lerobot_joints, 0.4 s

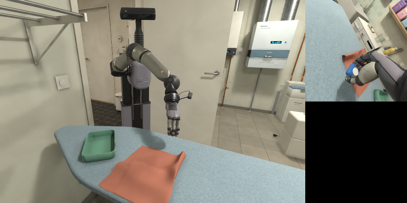R joints 120 -12 16 60 -52 -40 73, 664 -23 968, 0 0 -100, 92 -38 0, 36, tips 13 14 104, 18 62 105, 3 62 105, -10 62 102. Torso joints 780. Camera 1124 -288 1279, -88 33 -33, 34 94 1
{"j1.pos": 120.1, "j2.pos": -11.5, "j3.pos": 16.0, "j4.pos": 60.1, "j5.pos": -51.6, "j6.pos": -39.9, "j7.pos": 73.3, "grip.pos": 44, "thumb_x.pos": 12.8, "thumb_y.pos": 13.8, "thumb_z.pos": 104.4, "index_x.pos": 17.7, "index_y.pos": 62.1, "index_z.pos": 105.2, "middle_x.pos": 3.3, "middle_y.pos": 62.3, "middle_z.pos": 105.1, "ring_x.pos": -10.1, "ring_y.pos": 62.5, "ring_z.pos": 102.2, "t1.pos": 780.4}

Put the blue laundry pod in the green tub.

{"j1.pos": 131.9, "j2.pos": -2.1, "j3.pos": 10.5, "j4.pos": 82.5, "j5.pos": -56.7, "j6.pos": -25.6, "j7.pos": 72.5, "grip.pos": 26, "thumb_x.pos": 12.4, "thumb_y.pos": 24.9, "thumb_z.pos": 102.6, "index_x.pos": 17.6, "index_y.pos": 56.6, "index_z.pos": 104.5, "middle_x.pos": 3.4, "middle_y.pos": 59.0, "middle_z.pos": 104.4, "ring_x.pos": -9.9, "ring_y.pos": 60.9, "ring_z.pos": 102.0, "t1.pos": 779.6}
